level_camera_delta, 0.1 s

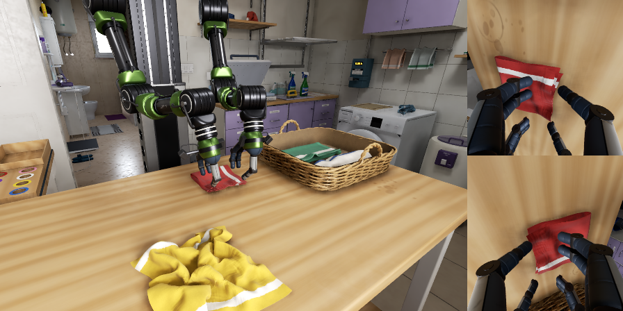R -73 334 679, -4 93 35, -46 -33 82, 40, tips 0 -29 145, 12 28 147, -12 28 147. L 23 333 726, -28 94 22, 47 33 -82, 40, tips 0 29 145, 12 -28 147, -12 -28 146. Base. Camera 1263, 0 36 93, 100 0 0

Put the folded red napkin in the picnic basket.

R500484501493500496501t500499500i500500500m500500500 L500485501493500496501t500500500i500500500m500500500 B500500500
